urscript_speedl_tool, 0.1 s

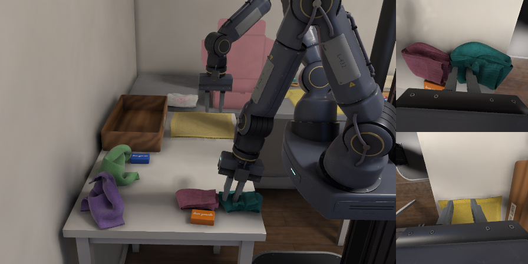R 71 461 1183, 0 100 0, -100 0 -1, 36. L 107 572 819, -21 98 0, 98 21 -1, 18. Base. Camera 1371, 1 42 91, 100 -3 0

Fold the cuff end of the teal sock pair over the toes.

speedl(in_tool([0.000, 0.000, 0.000, 0.00, 0.00, 0.00]), a=5) # right
rq_move(171) # right
speedl(in_tool([-0.021, -0.001, 0.000, 0.00, 0.00, 0.00]), a=5) # left
rq_move(214) # left
set_base([0.000, 0.000, 0.00])
